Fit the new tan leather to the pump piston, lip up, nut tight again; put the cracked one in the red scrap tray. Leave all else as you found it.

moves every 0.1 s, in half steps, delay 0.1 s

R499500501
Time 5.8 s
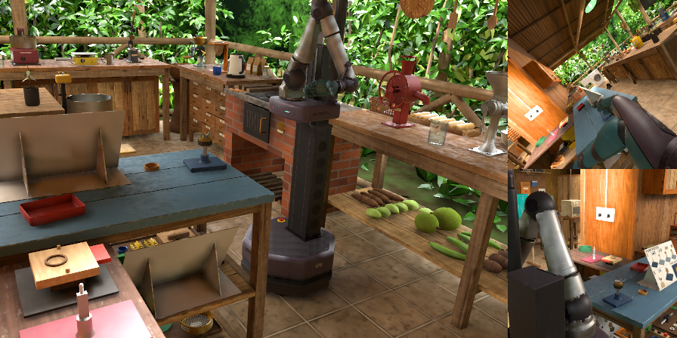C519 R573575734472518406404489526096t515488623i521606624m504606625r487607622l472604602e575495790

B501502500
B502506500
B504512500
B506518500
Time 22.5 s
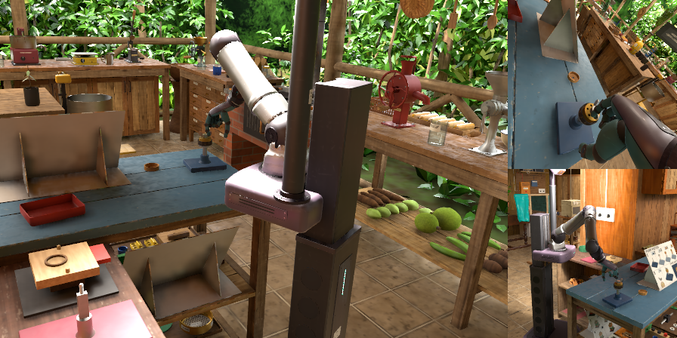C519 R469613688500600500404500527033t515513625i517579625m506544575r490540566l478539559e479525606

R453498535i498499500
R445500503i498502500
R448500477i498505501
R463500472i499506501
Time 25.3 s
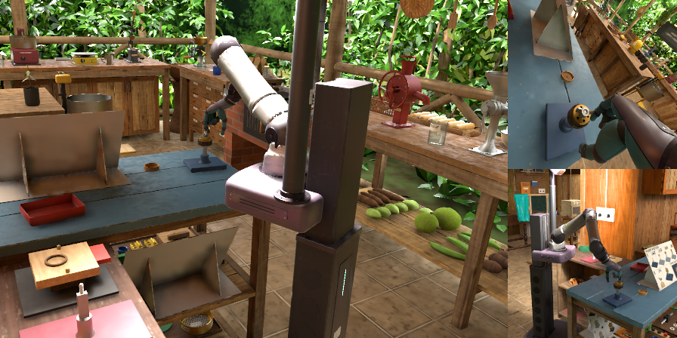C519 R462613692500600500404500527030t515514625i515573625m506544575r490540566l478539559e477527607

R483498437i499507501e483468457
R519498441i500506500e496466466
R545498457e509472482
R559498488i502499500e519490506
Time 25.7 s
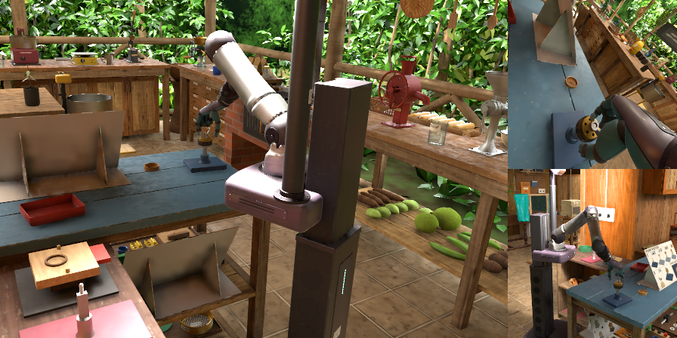C519 R461613682500600500404500527036t515514625i513585626m506544575r490540566l478539559e476522600

R558498517i502496500e523508527
R541498544i502493500e518526540
R518498561i500492500
R484498560i499494499
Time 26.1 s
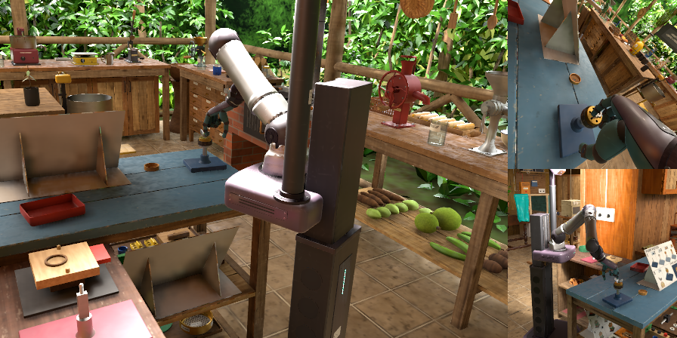C519 R468613685500600500404500526035t515513625i517582626m506544575r490540566l478539559e479524605

R456498545i498498499
R442498514
R442502483i497504500
R457500452i498506501
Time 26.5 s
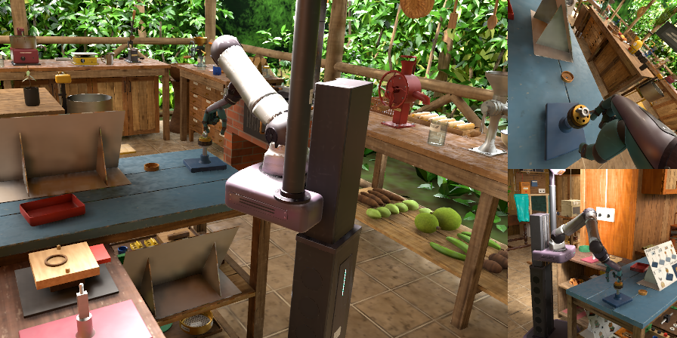C519 R462613692500600500404500527031t515514625i515575624m506544575r490540566l478539559e478527607

R483498437i499506501e480470456
R516498440i500505501e492468463
R542498456e505476479
R558498486i502499500e516490505
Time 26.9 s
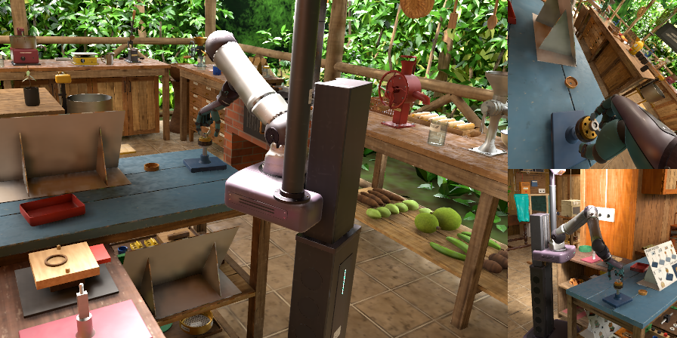C519 R460613682500600500404500527035t515514625i513584625m506544575r490540566l478539559e476521600

R560498516i502496500e520508526
R541498544i502493500
R518498562i500492500
R486498561i499494500
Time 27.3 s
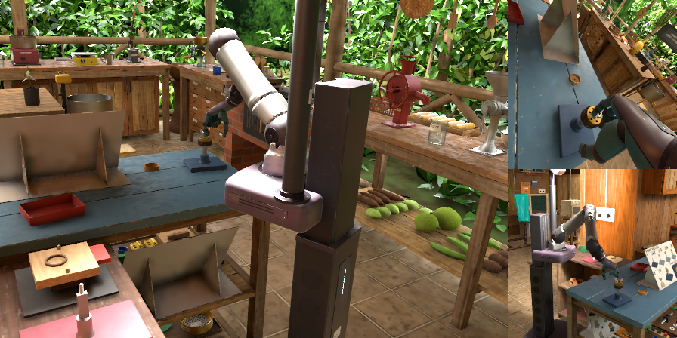C519 R468613685500600500404500526034t515513625i517582626m506544575r490540566l478539559e479524605

R458498546i498498500
R442498509i499501500
R443498480t500504500i500498500
R463496454t500509499i500490499m500500499r500500499e475480464
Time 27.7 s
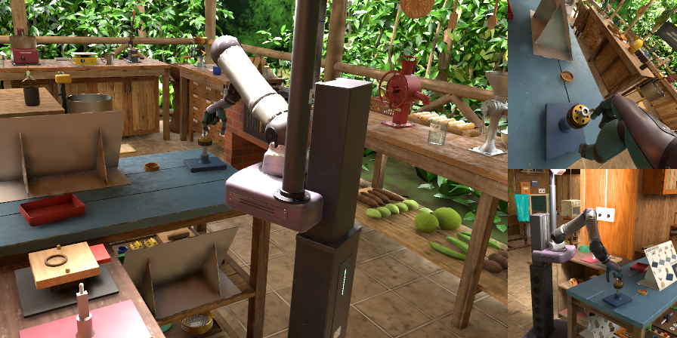C519 R462613692501600500404501527032t515514625i515578626m506544575r490540566l478539559e478527606

R488496446t500503500i500498500e481474463
R496498466
R491498496t500499500i500499500
R483500520t500507499i501491499
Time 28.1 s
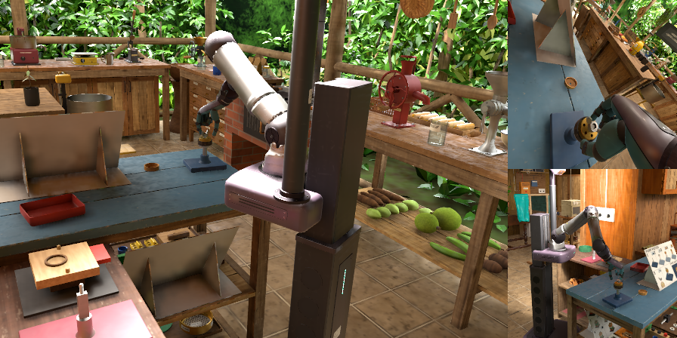C519 R458612685500600500404500527026t515518624i515575625m506544574r490540566l478539559e475524602

R482500527t501520496i502479495m500500497r500500497l501500498
R490500521t500506499i500494499m499500500r499500500l501500500
Rt500495501i499508501m500500501r500500501l500500501
Rt499489502i498515503
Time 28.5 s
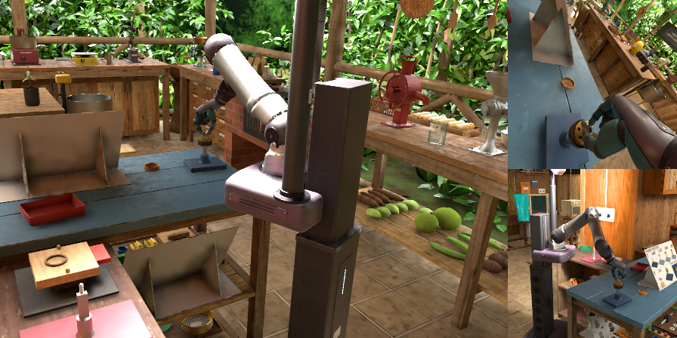C519 R456612688501600500404501527006t516531622i516561623m506543572r490540564l479539558e475526604

Ri499508501
Rt500498500
Ri500499500
R501498497
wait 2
R501504497t500504500i500495500
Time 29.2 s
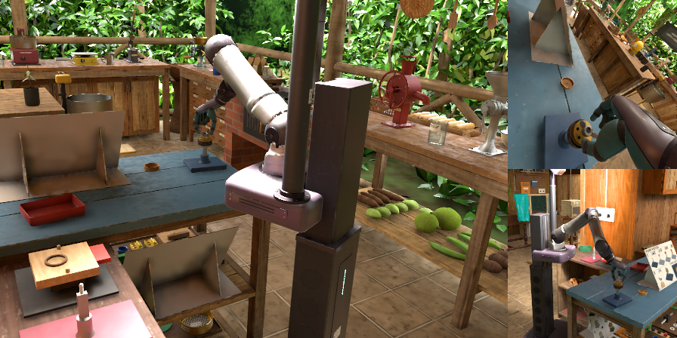C519 R456613689500600500404500527023t515521624i515573625m506543574r490540566l478539560e475526604

R501510497
Ri500494500
R502504499t500503501i500494500
R502500499i500494500
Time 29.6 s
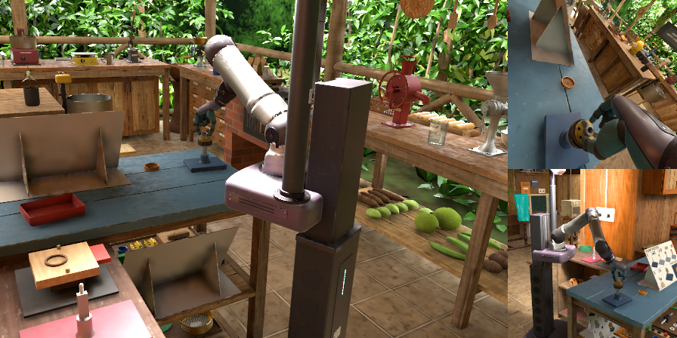C519 R455614689500600500404500527015t515525624i515567626m506543574r490540566l478539560e475527604

Rt500504500i501494500
Rt500506500i501494500
Rt500506500i501494500
R502498499500498500500t500503499i500496499
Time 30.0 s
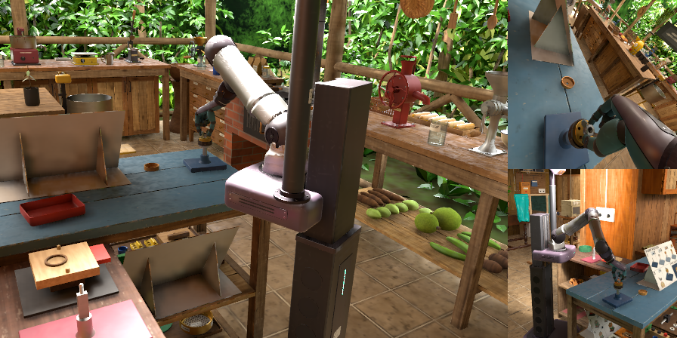C519 R455614689500600500404500527009t515528625i516562626m506543574r490540566l478539560e475527605

R502498499500488500500t500510497i501490496m500500498r500500498l501500498
R502498499500478500500t501517494i502483493m500500497r500500497
R502496499501476502500t501519494i503482493m500500497l501500497
R502494499501478502500t502519494i504481493m500500497r500500497l501500497
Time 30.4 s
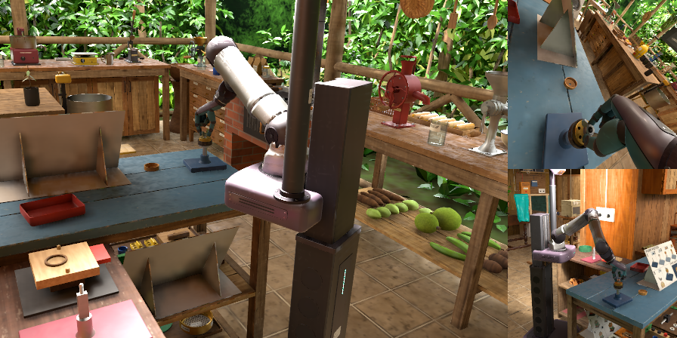C519 R455614689500600500402500518008t515530624i516560625m506544571r490540563l479539558e476528607

R502494499i503481493m500500497r500500497
R501494497m500500497r500500497l500500498
R501494497m500500497r500500497l500500498
R501492497
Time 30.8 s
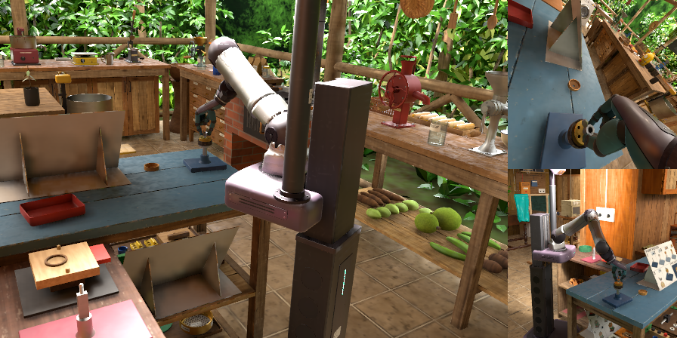C519 R455613689500600500401500512008t515530624i515560625m507544568r490540560l479539555e477528608

R502480499500498500500m500500497r500501497l500501498
R504466495500496500500e499494494
R513456482500490500500m500500497l500501498
R526458462500484500500m500501498r499501499
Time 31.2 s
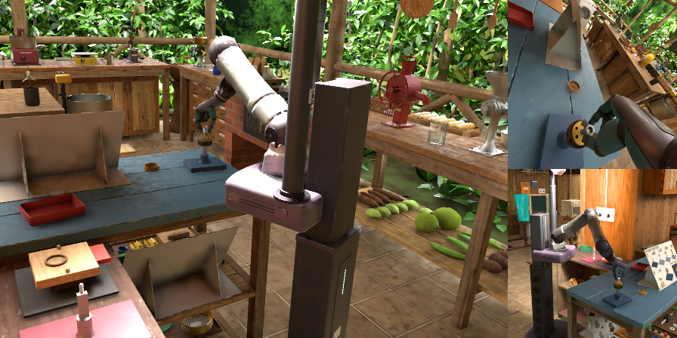C519 R456609688500600500400500509008t515530624i515560625m507544565r491541557l479540552e478527607

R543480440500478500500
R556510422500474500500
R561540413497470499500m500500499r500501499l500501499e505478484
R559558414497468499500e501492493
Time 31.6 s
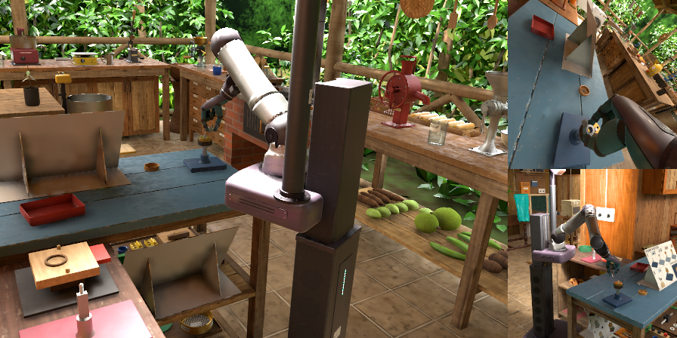C519 R465609676500600501400500495008t515530624i515560625m507545563r490542557l478541551e480520602

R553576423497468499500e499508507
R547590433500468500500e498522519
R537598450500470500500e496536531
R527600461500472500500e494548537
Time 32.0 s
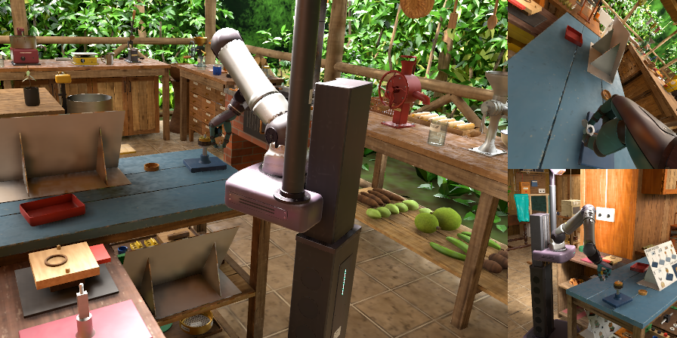C519 R473624664500600500403500476000t516538622i517551622m507545563r490542556l478541551e479523605

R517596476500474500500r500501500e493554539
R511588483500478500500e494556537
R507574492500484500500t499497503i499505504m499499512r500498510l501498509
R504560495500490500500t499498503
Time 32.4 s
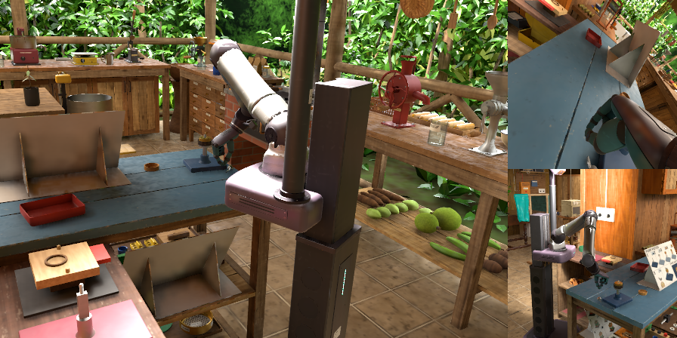C519 R475640661500600500407500462000t516539622i517551623m507544565r490542558l478541552e478532611

R502544499500494500500t499500502i499502502
R501532497t500494500i500504500m500500502l500500502
R501518497t500484500i499518500
hold
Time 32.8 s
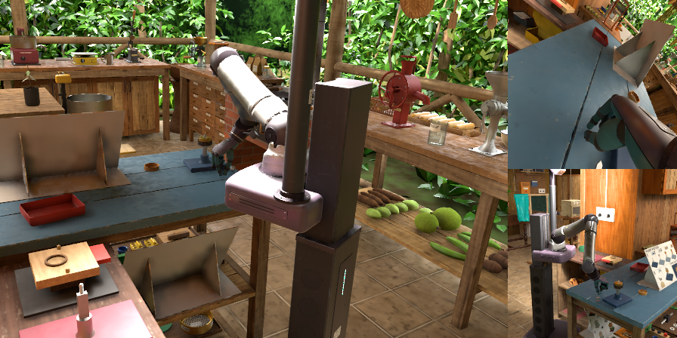C519 R476646661500600500408500460004t515532624i516559626m506543574r490540566l479539560e478537614

Rt500490500
hold
hold
hold
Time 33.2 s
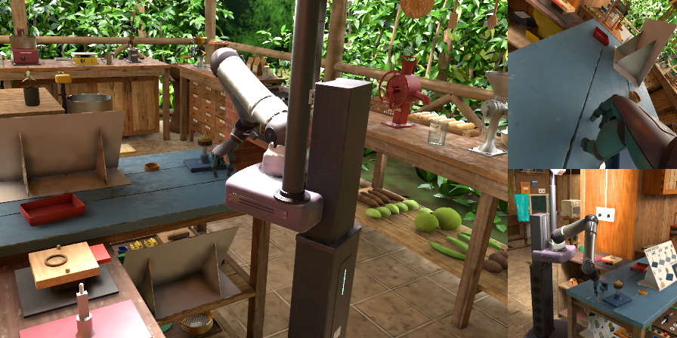C519 R476647661500600500408500460021t515522624i515572626m506543574r490540566l479539560e478537614

hold
hold
hold
hold
hold
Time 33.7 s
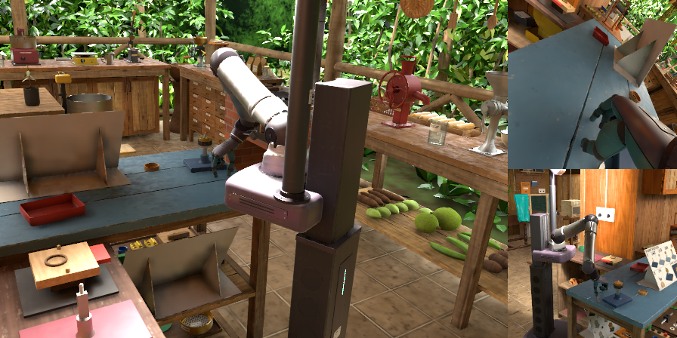C519 R476647661500600500408500460021t515522624i515572626m506543574r490540566l479539560e478537614

R502480504500508500500t500503499i500497499
R506460508500518500500t501509498i501491498m500500499r500500499l500500499
R513450520500532500500t500503500i500497500m500500501r500500501l500499500e506468486
R520454530500544500500t500508499i500493499m500500499r500500499l500500499e510472488
R526468543500550500500t500513497i501488497m500500497r500500497l501500497e512484496
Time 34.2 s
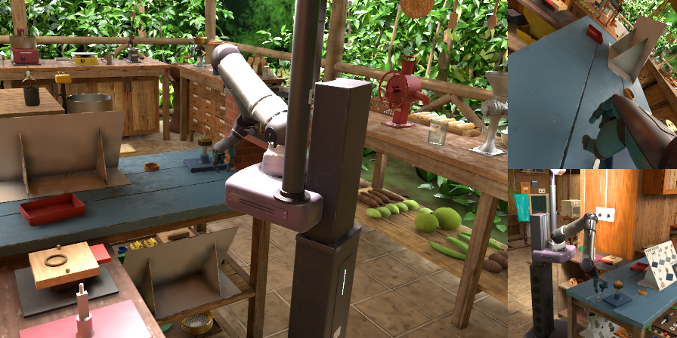C519 R477641663500600500404500472013t516527624i516567625m506543574r490540566l479539559e480532612

R530482550500552500500t500499500i500499500m500501500r499500500l501500500
R532492553500552500500t500503499i500496499m500501500r500500499l501500500
R533496555500552500500t499493502i498507502m500500502r500500502l500500502
R530496550502546499500i499504501m500500502
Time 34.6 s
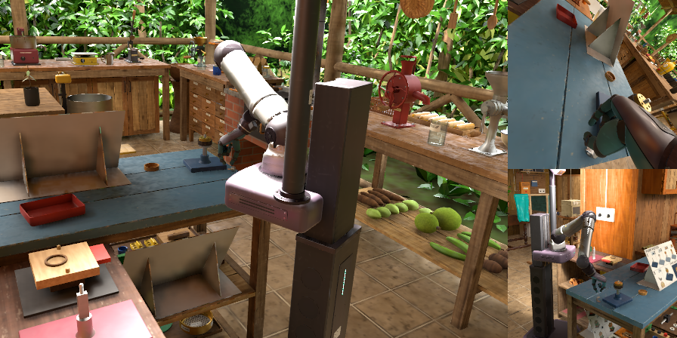C519 R482637672500600499400500503005t515533622i516561624m506544573r490540565l479539558e483531613

R526498543502540499500
R517498525502526499500t500498501
hold
R503498501
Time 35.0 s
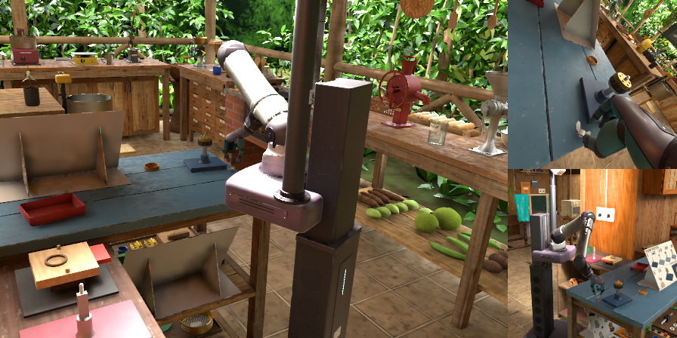C519 R485637679500600500403500525011t515528624i515565625m506544574r490540566l479539559e484531614

hold
hold
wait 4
R501512497
R501524497e494518510
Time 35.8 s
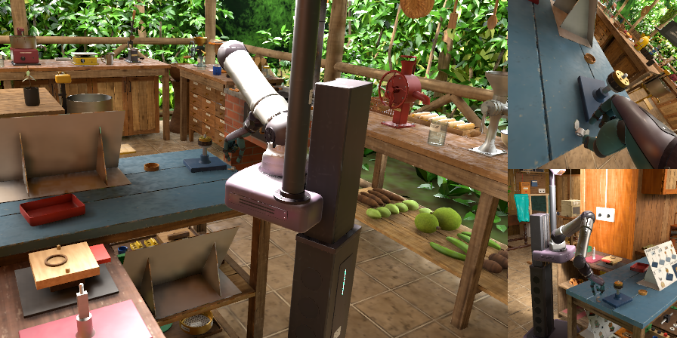C519 R485637679501600500403501525012t515528624i515565625m506544574r490540566l479539559e484531614

R501536497e496524513
R501536497501500502500e496526513
R501534497
R501528497
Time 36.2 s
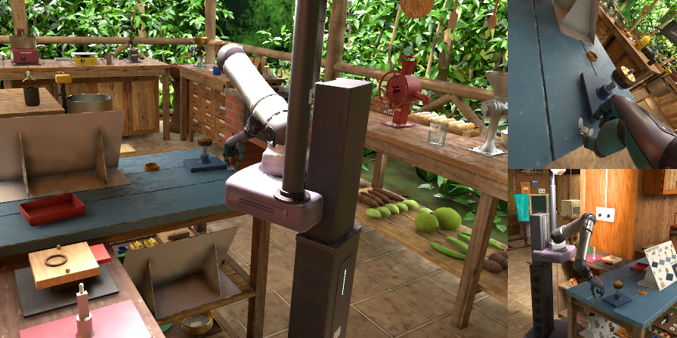C519 R486643679500600500403500525012t515528624i515565625m506544575r490540566l479539559e483535616

R499518498
hold
hold
Rt500506500i500497501
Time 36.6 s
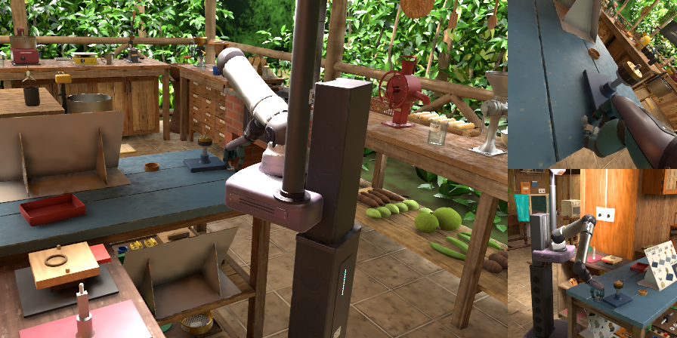C519 R485646679500600500403500525011t515528624i516564625m506544574r490540566l479539559e483537617

R502500499
R502500499i500496500
Rt500505500i500494500
Rt500504500i500494500
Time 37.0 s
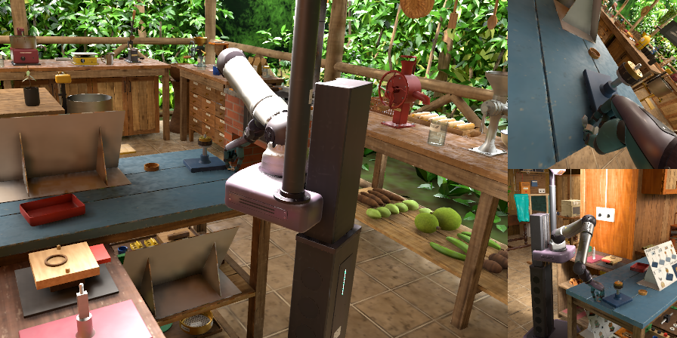C519 R485647679500600500403500525004t515534624i516561626m506544574r490540566l479539559e483537617

Rt500505500i501494500
Rt500501499
Rt501507498i502492497m500500499r500500499l500500499
Rt501514495i502486494m500500497r500500497l500500497
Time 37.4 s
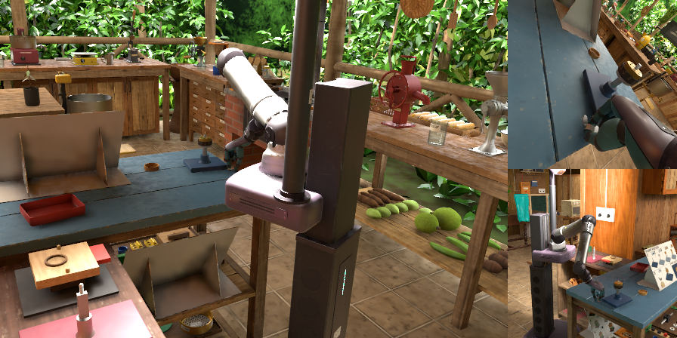C519 R485647679500600500403500525000t515535625i516557626m506544574r490540566l479539559e483537617

Rt502518493i503483492l501500497
Ri502485494m500500497r500500497
Rt503517493m500500497r500500497l501501498
Rt503516494m500500497l501501498
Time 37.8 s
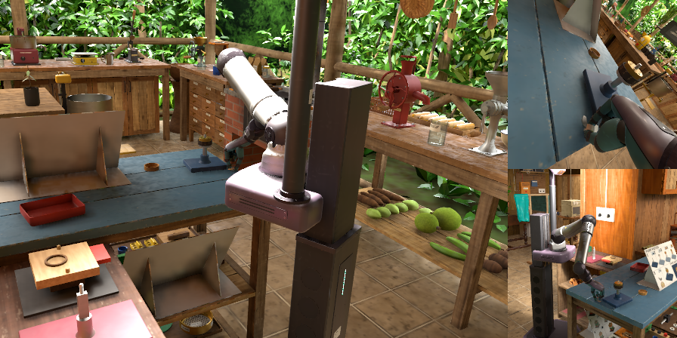C519 R485647679500600500403500525000t514538624i516555625m506544571r490540562l479539556e483537617

Ri503484494m500500497r500500497l500500498
Rm500500497l500500498
Rm500500497r500501497l500500498
R501496497
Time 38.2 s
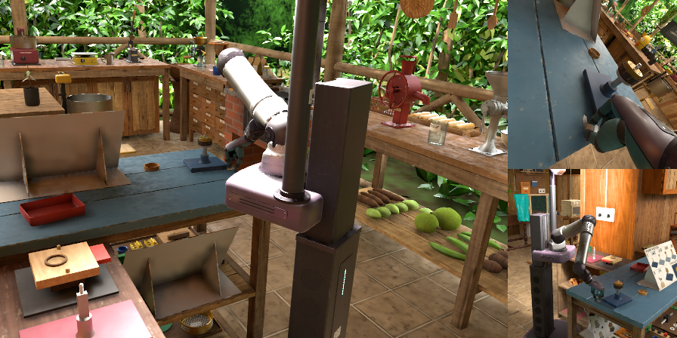C519 R485647679500600500403500525000t515538624i517555625m506544567r490540559l479540553e483537617

R498484492m500500497r500501498l500501498
R495472482
R490472463500494500500
R486480442500486500500m500501498r499501499l500501499
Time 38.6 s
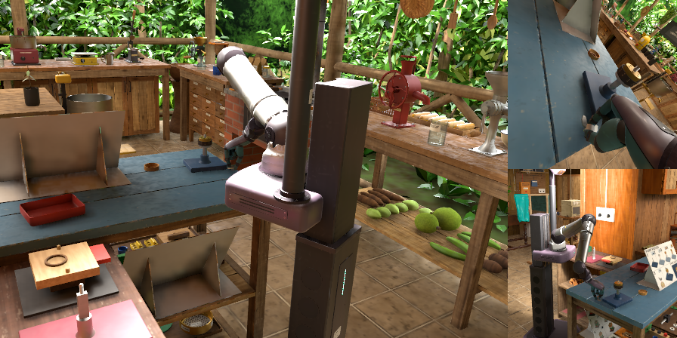C519 R485644678500600500403500525000t515538624i517555625m506544564r490541557l478541551e483533615

R478490430500474500500
R474496428500462500500e482484478
R472498431500456500500t504516494r500502499e479492481
R470500432500452500500
